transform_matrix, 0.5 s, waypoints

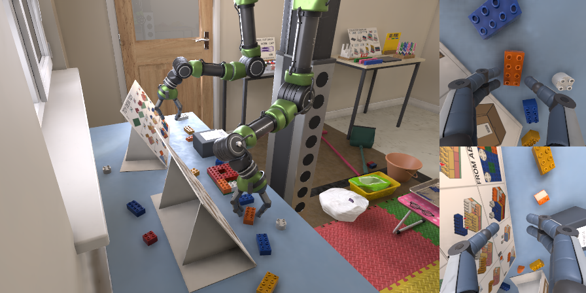R 412 -248 137, 0 0 -100, -94 33 0, 46, tips 0 -32 145, 12 31 146, -12 31 147. L 342 383 37, 0 0 -100, -79 62 0, 40, tips 0 29 145, 12 -28 146, -12 -28 146. Base. Camera 740 1000 660, -37 -80 -47, -91 42 1
right matrix: -0.329 -0.944 0.000 0.412 -0.944 0.329 0.003 -0.248 -0.003 0.001 -1.000 0.137; gripper: 0.046; thumb: 0.000 -0.032 0.145; index: 0.012 0.031 0.146; middle: -0.012 0.031 0.147
left matrix: -0.619 -0.785 -0.004 0.342 -0.785 0.619 -0.004 0.383 0.006 0.000 -1.000 0.037; gripper: 0.040; thumb: 0.000 0.029 0.145; index: 0.012 -0.028 0.146; middle: -0.012 -0.028 0.146
base: 0.000 0.000 0.000

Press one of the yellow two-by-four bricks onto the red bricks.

right matrix: -0.330 -0.944 -0.001 0.412 -0.944 0.330 0.003 -0.248 -0.003 0.002 -1.000 0.136; thumb: 0.000 -0.031 0.145; index: 0.012 0.030 0.146
left matrix: -0.619 -0.785 -0.003 0.342 -0.785 0.619 -0.004 0.382 0.005 0.000 -1.000 0.025; gripper: 0.029; thumb: 0.000 0.023 0.145; index: 0.012 -0.022 0.146; middle: -0.012 -0.022 0.146
